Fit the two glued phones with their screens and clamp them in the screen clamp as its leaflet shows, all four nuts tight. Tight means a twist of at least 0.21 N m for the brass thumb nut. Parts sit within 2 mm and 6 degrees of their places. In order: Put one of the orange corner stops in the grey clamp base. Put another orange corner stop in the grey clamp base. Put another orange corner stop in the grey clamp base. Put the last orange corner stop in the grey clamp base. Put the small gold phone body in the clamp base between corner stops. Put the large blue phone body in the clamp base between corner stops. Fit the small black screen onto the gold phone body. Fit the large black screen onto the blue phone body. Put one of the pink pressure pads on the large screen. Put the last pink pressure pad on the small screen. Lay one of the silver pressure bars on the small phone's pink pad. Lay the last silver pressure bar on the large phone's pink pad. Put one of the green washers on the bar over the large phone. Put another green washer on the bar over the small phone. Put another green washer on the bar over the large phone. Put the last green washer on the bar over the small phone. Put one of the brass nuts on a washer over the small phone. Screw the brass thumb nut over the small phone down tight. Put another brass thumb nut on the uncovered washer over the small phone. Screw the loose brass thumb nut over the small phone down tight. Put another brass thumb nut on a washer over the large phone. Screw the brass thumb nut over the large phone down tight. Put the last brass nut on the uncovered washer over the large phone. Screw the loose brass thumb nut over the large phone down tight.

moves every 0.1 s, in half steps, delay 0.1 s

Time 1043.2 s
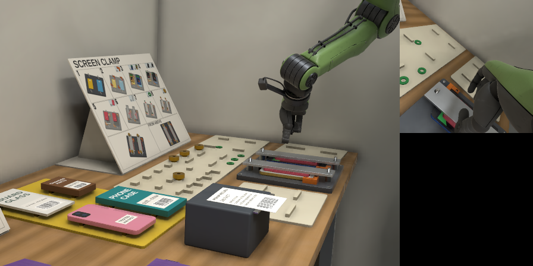C511 R556572573497600503515498599020t517521607i517570608m506543574r490540566e612489577

R407502560506464499500t500504500
R407504564506466499500t500502499i500497499m500500499
R423518558504476499500i500500499m500501500
R449542541500492498500t501501500m500501500
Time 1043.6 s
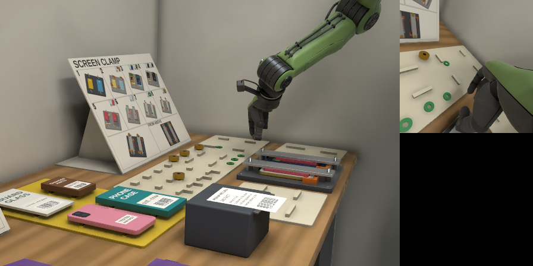C511 R537573585497600506490493599015t517525606i517567608m506543574r490540566e600487582

R476556521496504499500i500501500m500500501
R493552507494510501500
R500538502496508501500
R502518500498504500500
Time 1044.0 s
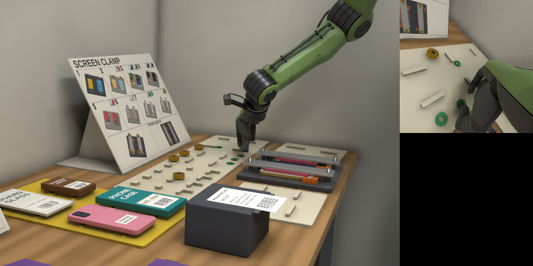C511 R533583589498600503492496600015t518526607i517568607m506544575r490540566e594492576

hold
hold
hold
hold
R500500502498492500500
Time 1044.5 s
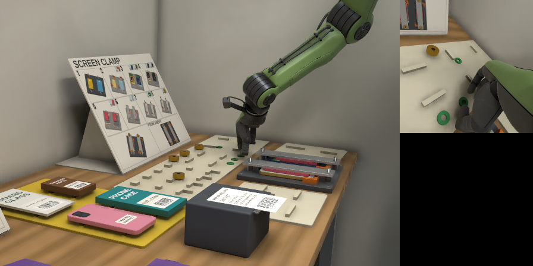C511 R533585589498600503493497600015t518526607i517568607m506544575r490540566e594493575

R500500502498484498500
R502504502498482496500
R500506500498488498500
R500510500498498500500
